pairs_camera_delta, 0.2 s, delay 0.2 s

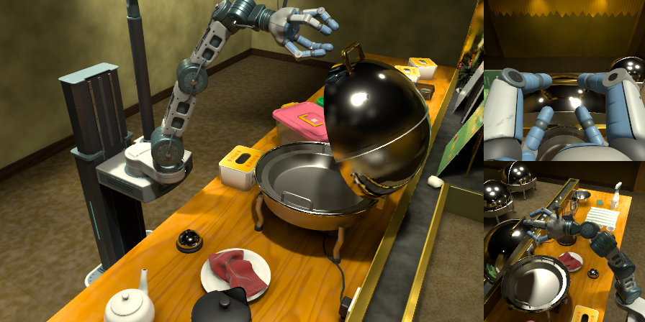R 220 -319 1030, 85 40 -35, -46 88 -9, 58, tips 0 -39 157, 39 0 158, 0 38 158, -39 0 157. Camera 886, 1 -85 -53

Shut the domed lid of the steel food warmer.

position x=+24 y=+7 z=-14 rotation rx=-0.3 ry=+0.3 rz=-0.3 grip=-1 thumb thumb_x=+0 thumb_y=+0 thumb_z=+0 index index_x=+1 index_y=+0 index_z=+0 middle middle_x=+0 middle_y=+0 middle_z=+0 ring ring_x=+0 ring_y=+0 ring_z=+0
